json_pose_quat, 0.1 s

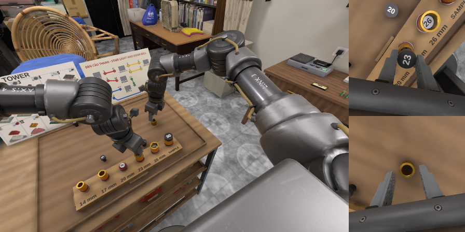R 638 -184 69, 16 13 -98, 65 -76 0, 42. L 453 -46 117, 10 -18 -98, -87 -50 0, 30. Base. Camera 122 -38 594, 63 -33 -71, -46 -89 0
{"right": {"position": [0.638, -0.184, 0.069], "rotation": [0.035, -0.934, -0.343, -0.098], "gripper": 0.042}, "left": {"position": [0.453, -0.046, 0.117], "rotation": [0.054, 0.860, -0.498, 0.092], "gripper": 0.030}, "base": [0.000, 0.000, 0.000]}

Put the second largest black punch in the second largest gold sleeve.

{"right": {"position": [0.638, -0.183, 0.051]}, "left": {"position": [0.453, -0.046, 0.110], "gripper": 0.000}}
